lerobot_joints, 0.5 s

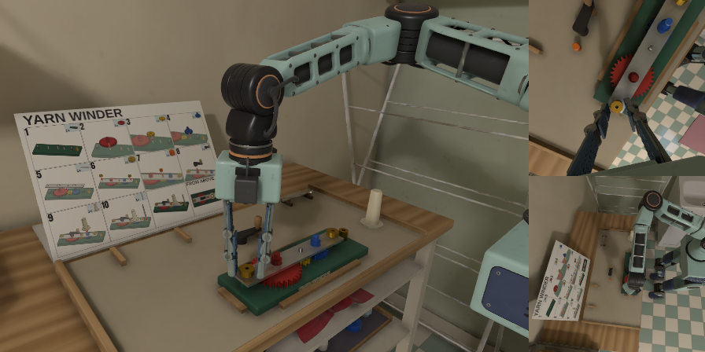R joints 19 75 79 113 100 -74 136, 399 256 76, 0 0 -100, -71 -70 0, 33. Torso joints 422. Base. Camera -2 589 416, 70 -63 -34, -66 -75 4
{"j1.pos": 19.0, "j2.pos": 74.8, "j3.pos": 79.0, "j4.pos": 112.8, "j5.pos": 100.1, "j6.pos": -74.5, "j7.pos": 136.2, "grip.pos": 24, "t1.pos": 422.1, "forward.pos": 0.0, "left.pos": 0.0, "turn_left.pos": 0.0}

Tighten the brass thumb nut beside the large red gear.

{"j1.pos": 19.9, "j2.pos": 78.3, "j3.pos": 81.9, "j4.pos": 113.0, "j5.pos": 97.7, "j6.pos": -78.1, "j7.pos": 69.8, "grip.pos": 24, "t1.pos": 421.1, "forward.pos": -0.1, "left.pos": 0.0, "turn_left.pos": 0.0}
